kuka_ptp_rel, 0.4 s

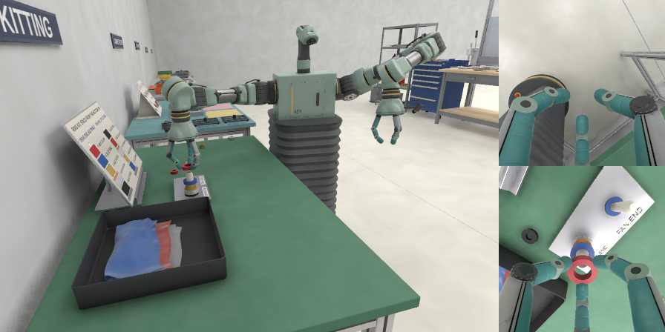R joints 96 56 -82 59 -140 129 30, 547 -514 127, 0 0 -100, -31 95 0, 35, tips 0 -23 146, 22 13 147, -24 14 146. L joints 131 42 -127 117 -98 79 42, 468 220 140, 17 0 -99, 99 0 17, 38, tips 0 27 146, 23 -13 146, -23 -13 146. Torso joints 312. Base. Camera 1505 -348 481, -93 4 -37, 6 100 -5

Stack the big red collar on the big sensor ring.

R: PTP_REL {A1 -1.10, A2 0.21, A3 0.56, A4 0.47, A5 0.33, A6 -0.96, A7 0.83}
R: GRIP(20.3)
L: GRIP(37.5)
